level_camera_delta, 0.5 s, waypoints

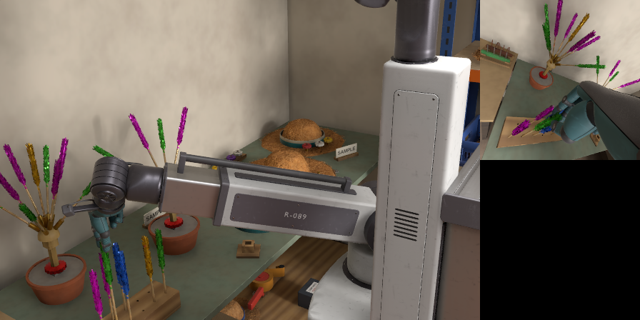R -335 645 1063, -1 100 0, -42 0 91, 3, tips 15 35 122, 24 57 122, 6 49 122, -8 28 66, -17 31 57. Base. Camera 1696, -2 40 92, 100 5 0

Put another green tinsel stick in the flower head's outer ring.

R500485499500500500497t501511496i498493498m500498498r500501497l500500500 B500500500
